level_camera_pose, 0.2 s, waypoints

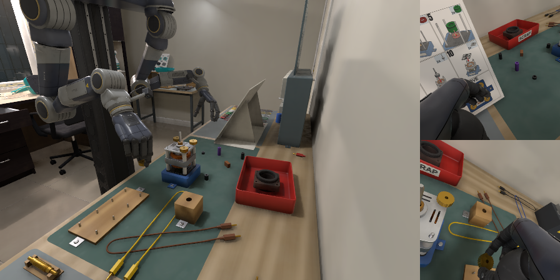R -185 287 526, 0 100 -1, 73 -1 -69, 9, tips 15 29 124, 15 62 125, 7 44 67, -10 40 59, -21 40 54. L -25 299 1014, -24 91 -35, -82 0 57, 95, tips 15 8 124, 21 -101 126, 4 -102 125, -13 -102 121, -28 -100 105. Base. Camera 1202, 1 39 92, 100 -2 0
R454572381500600499573499431009t500500500i500500500m500500500r500500500l500500500 L494575504476591465418500557095t500500500i500500500m500500500r500500500l500500500 B500500500

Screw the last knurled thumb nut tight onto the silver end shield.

R458564387500600500583500444000t501514496i502486495m500500497r500501498l500501498 Ll500499500
